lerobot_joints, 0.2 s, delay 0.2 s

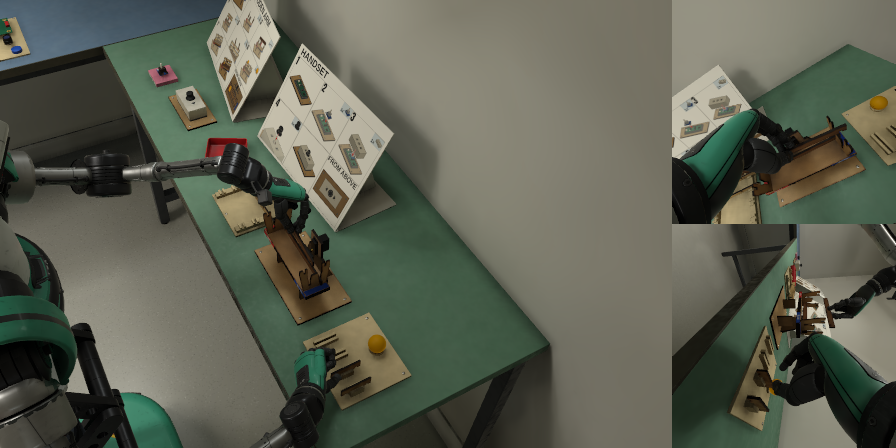R joints 8 50 -8 93 103 -47 -116, 535 -297 64, 74 10 -66, 1 99 16, 7, tips 15 31 124, 15 63 125, 7 43 74, -10 40 66, -21 39 60. L joints 60 11 -47 84 28 -85 49, 593 -13 188, -1 -18 -98, -100 0 1, 0, tips 15 -40 124, 24 -54 126, 6 -55 125, -10 -42 56, -22 -42 51. Torso joints 326. Base. Camera 183 -857 1266, 35 56 -75, 87 -49 4
{"right_j1.pos": 8.0, "right_j2.pos": 50.3, "right_j3.pos": -8.3, "right_j4.pos": 93.4, "right_j5.pos": 103.0, "right_j6.pos": -47.1, "right_j7.pos": -116.4, "right_grip.pos": 8, "right_thumb_x.pos": 15.1, "right_thumb_y.pos": 30.8, "right_thumb_z.pos": 124.2, "right_index_x.pos": 15.4, "right_index_y.pos": 63.4, "right_index_z.pos": 125.4, "right_middle_x.pos": 6.6, "right_middle_y.pos": 43.1, "right_middle_z.pos": 73.7, "right_ring_x.pos": -9.9, "right_ring_y.pos": 40.1, "right_ring_z.pos": 65.8, "right_little_x.pos": -21.0, "right_little_y.pos": 38.8, "right_little_z.pos": 59.6, "left_j1.pos": 60.3, "left_j2.pos": 10.9, "left_j3.pos": -46.6, "left_j4.pos": 84.1, "left_j5.pos": 28.2, "left_j6.pos": -85.1, "left_j7.pos": 49.4, "left_grip.pos": 0, "left_thumb_x.pos": 14.8, "left_thumb_y.pos": -40.5, "left_thumb_z.pos": 124.4, "left_index_x.pos": 23.8, "left_index_y.pos": -54.0, "left_index_z.pos": 125.9, "left_middle_x.pos": 6.4, "left_middle_y.pos": -55.1, "left_middle_z.pos": 125.1, "left_ring_x.pos": -9.9, "left_ring_y.pos": -42.4, "left_ring_z.pos": 55.8, "left_little_x.pos": -21.9, "left_little_y.pos": -42.0, "left_little_z.pos": 50.7, "t1.pos": 325.6, "forward.pos": 0.0, "left.pos": 0.0, "turn_left.pos": 0.0}

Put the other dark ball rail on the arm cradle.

{"right_j1.pos": 8.0, "right_j2.pos": 50.3, "right_j3.pos": -8.3, "right_j4.pos": 93.4, "right_j5.pos": 103.1, "right_j6.pos": -47.1, "right_j7.pos": -116.4, "right_grip.pos": 8, "right_thumb_x.pos": 15.1, "right_thumb_y.pos": 30.6, "right_thumb_z.pos": 124.2, "right_index_x.pos": 15.2, "right_index_y.pos": 63.2, "right_index_z.pos": 125.3, "right_middle_x.pos": 6.2, "right_middle_y.pos": 43.3, "right_middle_z.pos": 73.4, "right_ring_x.pos": -9.9, "right_ring_y.pos": 40.2, "right_ring_z.pos": 65.8, "right_little_x.pos": -20.7, "right_little_y.pos": 38.7, "right_little_z.pos": 59.6, "left_j1.pos": 57.9, "left_j2.pos": 11.4, "left_j3.pos": -47.1, "left_j4.pos": 85.5, "left_j5.pos": 25.8, "left_j6.pos": -83.8, "left_j7.pos": 52.3, "left_grip.pos": 0, "left_thumb_x.pos": 16.2, "left_thumb_y.pos": -54.7, "left_thumb_z.pos": 119.4, "left_index_x.pos": 22.2, "left_index_y.pos": -45.6, "left_index_z.pos": 122.6, "left_middle_x.pos": 5.9, "left_middle_y.pos": -48.6, "left_middle_z.pos": 122.0, "left_ring_x.pos": -10.0, "left_ring_y.pos": -42.6, "left_ring_z.pos": 55.6, "left_little_x.pos": -21.6, "left_little_y.pos": -42.1, "left_little_z.pos": 50.5, "t1.pos": 325.6, "forward.pos": 0.0, "left.pos": -0.1, "turn_left.pos": 0.0}
